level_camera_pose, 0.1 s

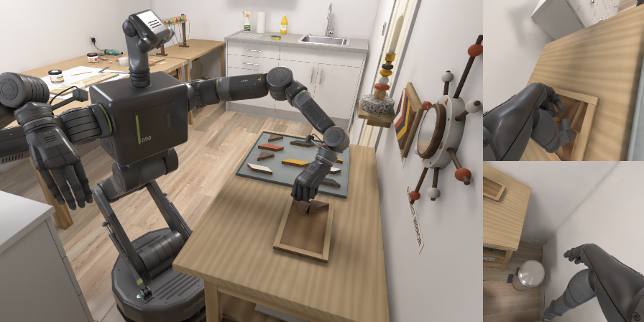R -359 405 533, 0 100 0, 71 0 -71, 96, tips 15 -12 123, 21 106 124, 4 106 125, -13 107 122, -28 104 102. L 226 625 774, 7 99 -11, 86 -1 51, 8, tips 18 -31 106, 18 -63 107, 6 -44 74, -9 -40 66, -21 -39 59. Base. Camera 663, 1 53 85, 100 -2 0
R410601383500600500571500429096t500500500i500500500m500500500r500500500l500500500 L557656443507599489586499551008t500500500i500500500m500500500r500500500l500500500 B500500500

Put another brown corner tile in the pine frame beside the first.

L555656442507599493570500571008t500501500
